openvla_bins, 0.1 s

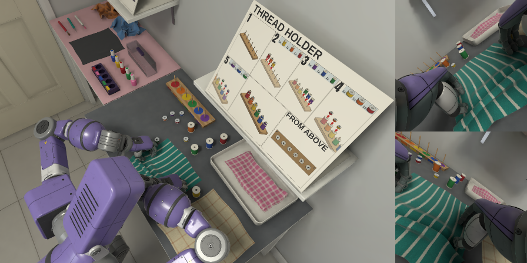R -98 225 1135, 2 54 84, 86 -44 26, 33, tips 15 23 124, 21 71 125, 4 71 125, -13 71 122. L -206 103 1220, 3 54 84, -86 45 -26, 23, tips 15 -29 123, 21 -66 125, 4 -69 125, -13 -66 122. Base. Camera 1081, 0 -56 -83

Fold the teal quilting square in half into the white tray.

129 128 128 128 128 128 48 128 133 127 128 126 128 128 126 128 128 128 128 128 127 129 128 128 128 36 129 124 128 128 130 128 128 129 129 128 128 128 128 128 128
